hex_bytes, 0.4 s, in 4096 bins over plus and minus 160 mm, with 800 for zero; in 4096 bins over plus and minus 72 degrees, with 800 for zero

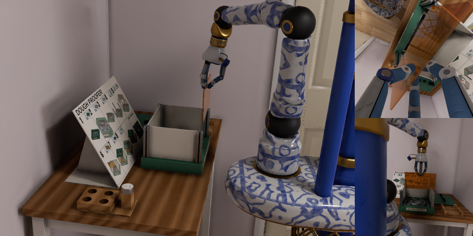R 130 470 1545, -16 99 3, -97 -16 17, 8, tips 0 -5 146, 13 9 148, -13 9 148. Base. Camera 767, 1 36 93, 100 -4 0

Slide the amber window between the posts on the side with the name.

88B8027FE800800800FFF800800800800800800800800800800800800
